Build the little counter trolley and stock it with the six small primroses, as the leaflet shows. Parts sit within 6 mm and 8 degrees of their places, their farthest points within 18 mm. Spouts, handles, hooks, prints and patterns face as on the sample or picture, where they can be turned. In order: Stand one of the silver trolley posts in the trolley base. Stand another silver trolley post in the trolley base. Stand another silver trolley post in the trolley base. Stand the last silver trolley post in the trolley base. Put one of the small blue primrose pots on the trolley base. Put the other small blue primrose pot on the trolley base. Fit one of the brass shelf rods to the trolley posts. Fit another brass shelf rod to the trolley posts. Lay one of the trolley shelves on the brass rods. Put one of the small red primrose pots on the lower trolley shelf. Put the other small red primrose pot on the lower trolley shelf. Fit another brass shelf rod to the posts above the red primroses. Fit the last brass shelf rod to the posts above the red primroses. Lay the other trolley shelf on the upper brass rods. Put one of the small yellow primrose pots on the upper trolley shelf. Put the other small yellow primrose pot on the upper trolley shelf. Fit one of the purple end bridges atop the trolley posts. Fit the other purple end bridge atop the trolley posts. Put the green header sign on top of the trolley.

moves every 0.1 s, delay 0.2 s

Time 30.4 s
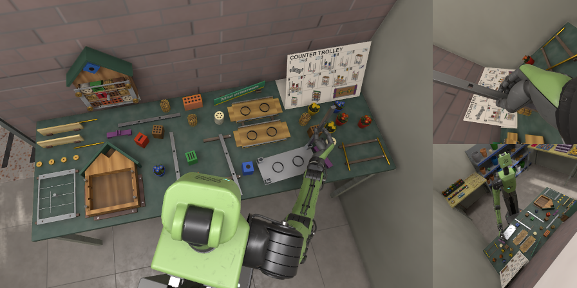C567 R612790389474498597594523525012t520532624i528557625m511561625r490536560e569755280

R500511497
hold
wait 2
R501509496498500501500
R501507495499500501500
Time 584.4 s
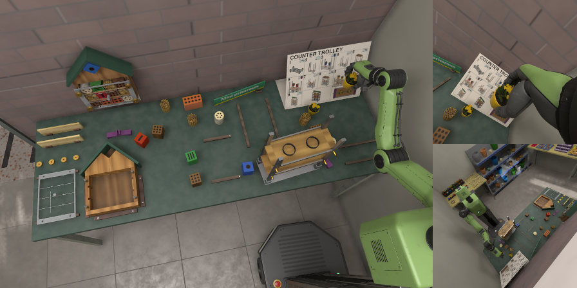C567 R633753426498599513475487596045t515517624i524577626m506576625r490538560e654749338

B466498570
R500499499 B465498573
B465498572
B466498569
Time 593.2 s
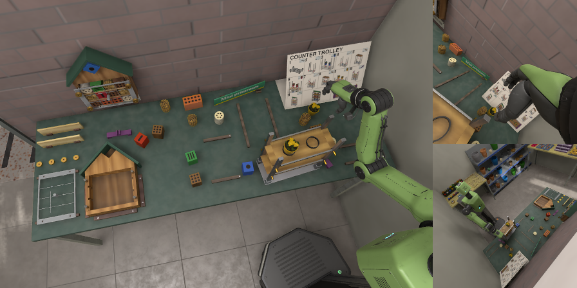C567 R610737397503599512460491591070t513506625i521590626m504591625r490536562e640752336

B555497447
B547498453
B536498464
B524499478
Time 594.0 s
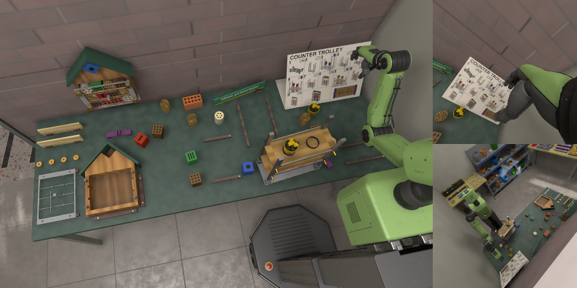C567 R639738433506599510485491598070t513506625i521590626m504591625r490536562e652752366

hold
hold
hold
hold
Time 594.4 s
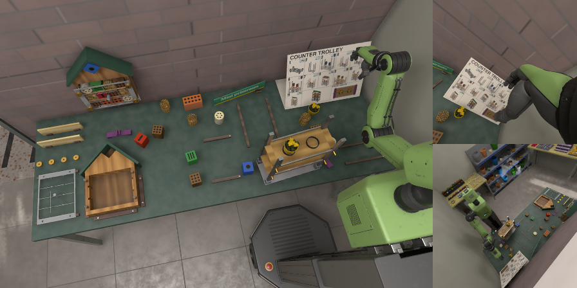C567 R639737432506599510484491598070t513506625i521590626m504591625r490536562e652751366

R499504500t502498500i503499500m502499500r500504504 B500500500
R498511503499499500500t502502500i503501500m502498500
R495522507498498500500t502507500i502499500m502496500r500503502
R493532510498498500500t500501500i501501500m501499500r500501501
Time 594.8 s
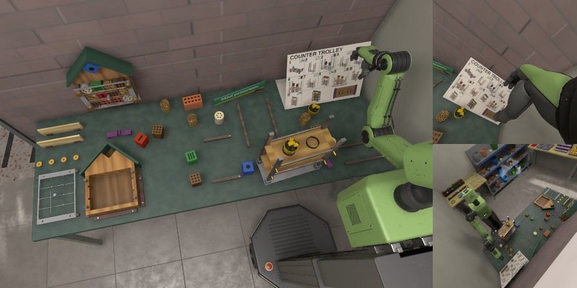C567 R638738433506599510484491598070t514505625i522590626m505590625r490538564e652752365

R491543512497498500500t500496500i500499500m500501500
R490549512497497500500t500495500
R490552511497498500500
R490553509498498501500
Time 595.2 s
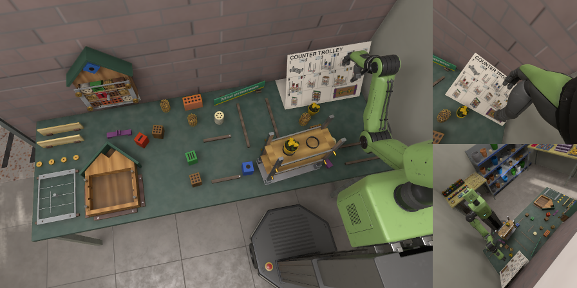C567 R635753437506600506481495598068t515506625i524590626m506589625r490540566e651758360

R490553507498499501500
R491553505498499501500
R491553504499500501500
R492553502499500502500
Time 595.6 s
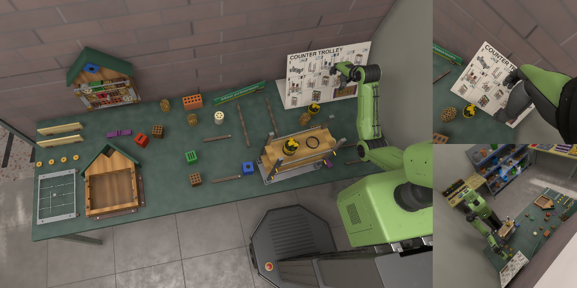C567 R632773440505600503479498598070t515505625i524590626m506589625r490540566e650762354

R493552500499501502500
R493549499499501502500
R494542498500501502500
R496533498
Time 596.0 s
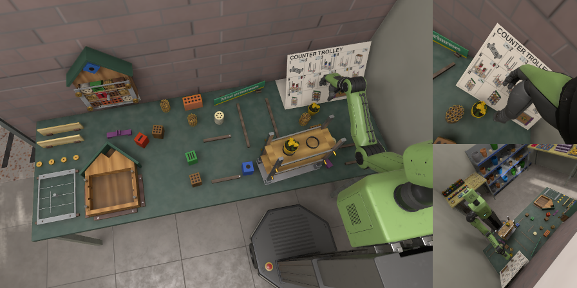C567 R628799441502600500479501598070t515505625i524590626m506589625r490540566e649766348

R498522498500501501500
R498513499
R499505500
hold
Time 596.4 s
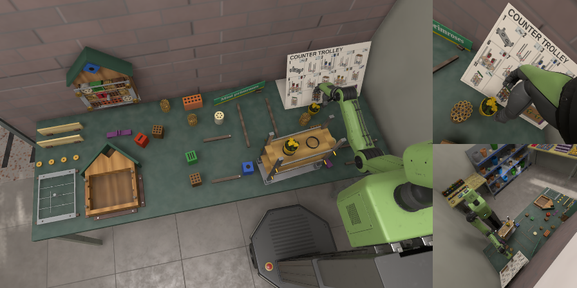C567 R626812441500600500480500598070t515505625i524590626m506589625r490540566e648767346

R500500500
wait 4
R500503500
R500509500
R500518500
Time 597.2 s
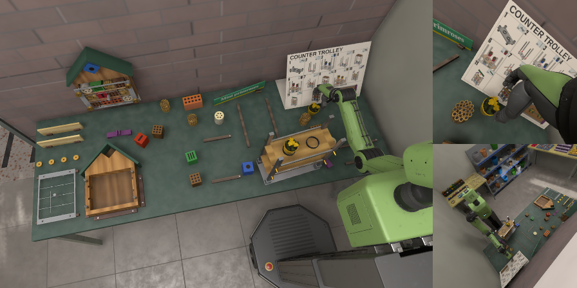C567 R626813441500600500480500598070t515505625i524590626m506589625r490540566e648768346

R500525500
R500528500
R500527500
R500521500
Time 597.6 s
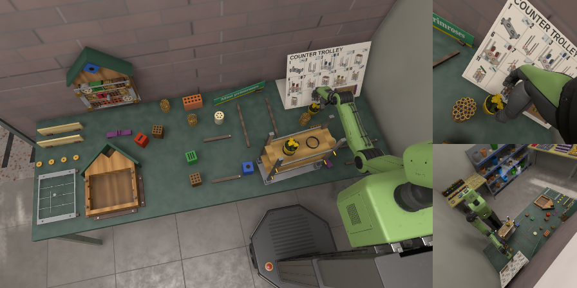C567 R626821441500600500480500598070t515505625i524590626m506589625r490540566e648767346

R500516500
R500513500
R500512500
R500510500
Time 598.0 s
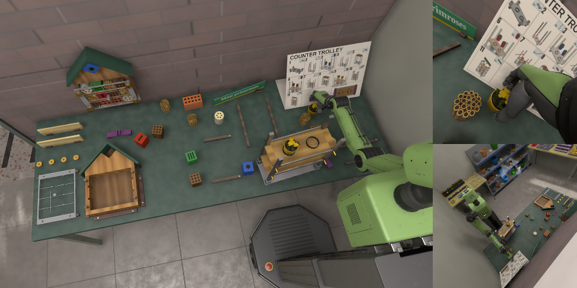C567 R626830441500600500480500598070t515505625i524590626m506589625r490540566e648766348

R500507500
R500504500
hold
hold
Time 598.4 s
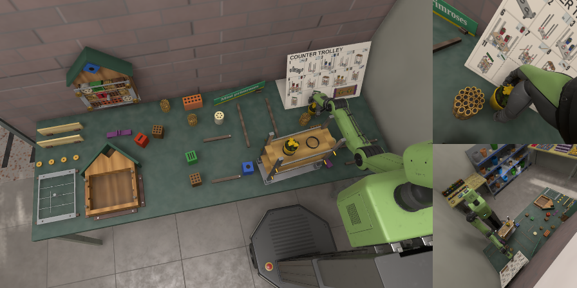C567 R626834441500600500480500598070t515505625i524590626m506589625r490540566e648766349

hold
Rt500504500i500497500m500495500
hold
Ri500497500m500495500
Rt500503500i500497500m500495500
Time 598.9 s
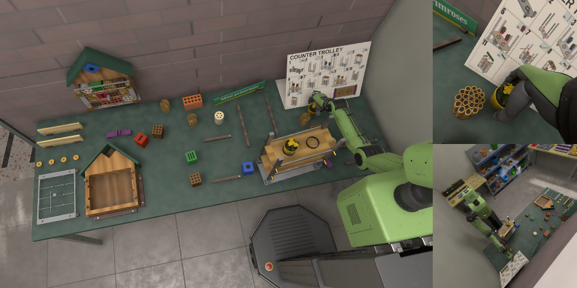C567 R626834441500600500480500598064t515507625i523587626m506586625r490540566e648766349

Rt500503500i500496500m500495500
Rt500503500m500495500
Rt500504500i500496500m500495500
Rt500504500i500496500m500495500
